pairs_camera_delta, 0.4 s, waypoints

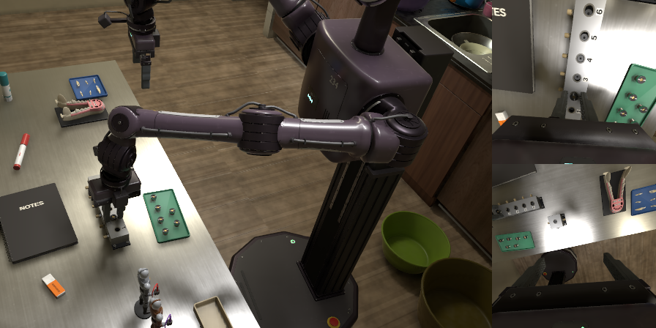R -277 -245 1286, -15 72 68, -33 -68 65, 110. L -328 125 1203, -22 71 67, 84 -21 51, 23. Camera 1002, 15 -72 -68

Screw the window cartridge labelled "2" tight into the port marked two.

R: position x=+0 y=+0 z=+0 rotation rx=+0.0 ry=+0.0 rz=+0.1 | L: position x=+0 y=+0 z=+0 rotation rx=+11.7 ry=-37.5 rz=-35.4
